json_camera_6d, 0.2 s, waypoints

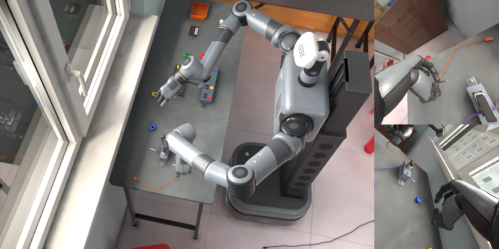R -109 -94 1974, -42 49 76, -59 49 -64, 5, tips 17 31 107, 25 61 109, 6 44 74, -13 40 66. L -30 184 1886, -5 23 97, -3 -97 23, 0, tips 17 -38 107, 24 -52 109, 6 -45 63, -14 -43 56. Base. Camera 1776, 3 -49 -87
{"right": {"position": [-0.109, -0.094, 1.974], "rotation": [0.691, 0.718, -0.080, -0.587, 0.493, -0.643], "gripper": 0.005, "thumb": [0.017, 0.031, 0.107], "index": [0.025, 0.061, 0.109], "middle": [0.006, 0.044, 0.074], "ring": [-0.013, 0.040, 0.066]}, "left": {"position": [-0.030, 0.184, 1.886], "rotation": [-0.998, 0.021, -0.052, -0.032, -0.973, 0.229], "gripper": 0.000, "thumb": [0.017, -0.038, 0.107], "index": [0.024, -0.052, 0.109], "middle": [0.006, -0.045, 0.063], "ring": [-0.014, -0.043, 0.056]}, "base": [0.000, 0.000, 0.000]}

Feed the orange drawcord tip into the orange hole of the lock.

{"right": {"position": [-0.109, -0.094, 1.974], "rotation": [0.692, 0.718, -0.079, -0.587, 0.495, -0.641], "gripper": 0.005, "thumb": [0.017, 0.031, 0.107], "index": [0.025, 0.061, 0.109], "middle": [0.006, 0.044, 0.074], "ring": [-0.013, 0.040, 0.065]}, "left": {"position": [-0.008, 0.164, 1.898], "rotation": [-0.998, 0.036, -0.044, -0.045, -0.974, 0.221], "gripper": 0.000, "thumb": [0.018, -0.043, 0.106], "index": [0.024, -0.047, 0.106], "middle": [0.006, -0.045, 0.063], "ring": [-0.013, -0.043, 0.056]}, "base": [0.000, 0.000, 0.000]}
